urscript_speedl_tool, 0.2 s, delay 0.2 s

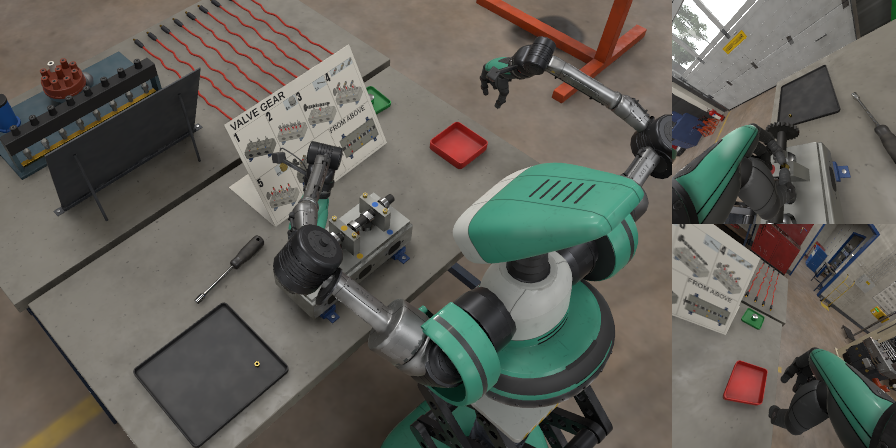R 363 1153 1266, 0 100 0, -43 1 90, 22, tips 15 21 124, 16 72 125, 6 44 74, -10 40 66, -21 39 60. L -97 1246 891, 0 100 0, 38 0 93, 0, tips 17 -35 106, 19 -56 108, 7 -45 63, -10 -42 56, -22 -42 51. Base. Camera 1404, -1 80 61, 100 2 0

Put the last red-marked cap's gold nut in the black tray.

speedl(in_tool([0.000, 0.000, 0.000, 0.00, 0.00, 0.00]), a=5) # right
rq_move(196) # right
set_thumb([0.000, 0.000, 0.000]) # right
set_index([0.000, 0.000, 0.000]) # right
set_middle([0.000, 0.000, 0.000]) # right
set_ring([0.000, 0.000, 0.000]) # right
set_little([0.000, 0.000, 0.000]) # right
speedl(in_tool([0.001, 0.000, -0.019, 0.00, 0.00, 0.00]), a=5) # left
rq_move(255) # left
set_thumb([0.000, 0.000, 0.000]) # left
set_index([0.000, 0.000, 0.000]) # left
set_middle([0.000, 0.000, 0.000]) # left
set_ring([0.000, 0.000, 0.000]) # left
set_little([0.000, 0.000, 0.000]) # left
set_base([0.000, 0.000, 0.00])
